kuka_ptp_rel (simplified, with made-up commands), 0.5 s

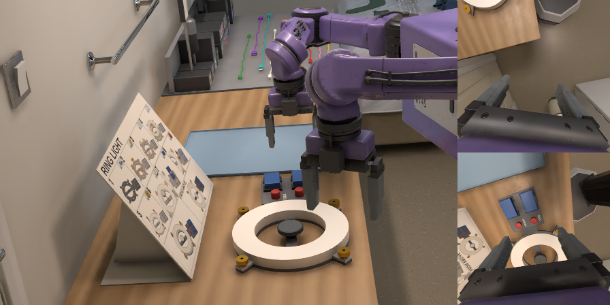R joints 88 66 99 132 -46 -118 41, 374 -207 157, -1 0 -100, -91 42 1, 94. L joints 151 57 40 102 84 110 -138, 472 328 279, 0 0 -100, -72 69 0, 94. Torso joints 654. Base. Camera 855 1316 868, -19 -89 -41, -96 26 -12

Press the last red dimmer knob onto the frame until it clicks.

END
